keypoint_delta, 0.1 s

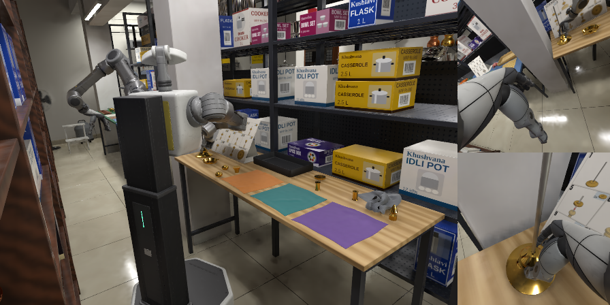R -212 555 2004, -44 88 18, 40 2 91, 30, tips 14 20 134, 17 83 136, 7 48 68, -11 47 60. L -812 327 1747, 0 100 0, -55 0 -84, 104, tips 9 10 133, 25 -112 135, 7 -113 135, -11 -113 131. Base. Camera 597, -2 28 96, 100 6 0

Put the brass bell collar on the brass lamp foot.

R500501499506500514494499487t500520496i502480497m500500500r500500500 L500500500500500500500500500 B500500500
